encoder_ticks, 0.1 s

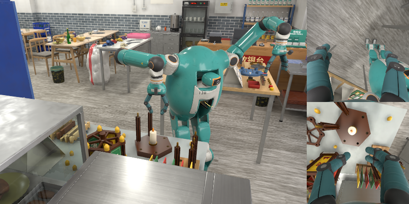R joints 69 105 -52 104 108 -91 -42, 380 -463 252, 0 2 -100, 46 89 2, 36, tips 0 -27 146, 12 26 147, -12 26 147. L joints 5 136 21 109 -43 86 -60, 340 328 370, 0 0 -100, 0 -100 0, 126, tips 0 75 145, 12 -74 147, -12 -74 147. Torso joints 474. Base. Camera 1369 -887 756, -85 35 -39, 38 93 0
2833,3242,1461,3234,3272,1009,1567,36,0,-27,146,12,26,147,-12,26,147,2108,3600,2288,3285,1560,3023,1361,126,0,75,145,12,-74,147,-12,-74,147,474,0,0,2048

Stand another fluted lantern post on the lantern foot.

2900,3127,1449,3175,3219,955,1569,36,0,-27,145,12,26,146,-12,26,147,2106,3599,2288,3285,1560,3021,1360,126,0,75,145,12,-74,147,-12,-74,147,475,0,0,2048
